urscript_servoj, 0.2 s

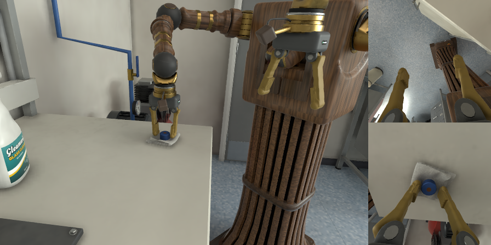R joints 97 30 61 92 -85 -64 22, 496 -159 907, 0 0 -100, 60 -80 0, 40. L joints 151 14 22 111 -31 -49 34, 429 186 1102, 0 0 -100, 0 -100 0, 100. Torso joints 459. Camera 889 425 1230, -58 -72 -38, -79 62 3
servoj([1.6993, 0.5183, 1.0604, 1.6027, -1.4797, -1.1117, 0.3891]) # right
rq_move(152) # right
servoj([2.6420, 0.2508, 0.3782, 1.9371, -0.5326, -0.8582, 0.5961]) # left
rq_move(0) # left
set_torso([0.459])

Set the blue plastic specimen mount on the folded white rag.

servoj([1.7463, 0.5351, 1.0748, 1.6312, -1.4479, -1.1482, 0.3861]) # right
rq_move(94) # right
servoj([2.6453, 0.2518, 0.3789, 1.9369, -0.5316, -0.8619, 0.5956]) # left
set_torso([0.458])
